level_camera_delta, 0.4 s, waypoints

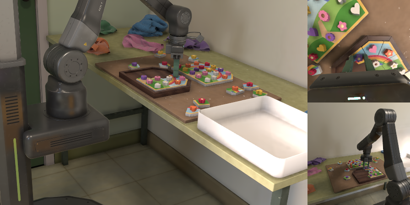R 113 578 1731, 0 100 0, -6 0 -100, 32. Base. Camera 632, 2 38 92, 100 -4 0

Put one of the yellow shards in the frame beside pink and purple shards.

R502480506 B500500500
